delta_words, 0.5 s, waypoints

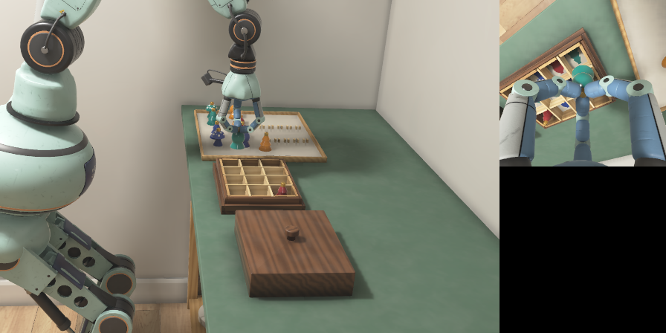R 9 545 1526, 0 100 1, 79 0 61, 6, tips 0 -11 132, 10 6 132, -10 6 132. Base. Camera 660, 3 38 92, 100 -7 0

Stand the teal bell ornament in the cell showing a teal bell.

R right 54 down 12 near 158 tipaway 0 close 6t500505497i492496495m507496495 B500500500
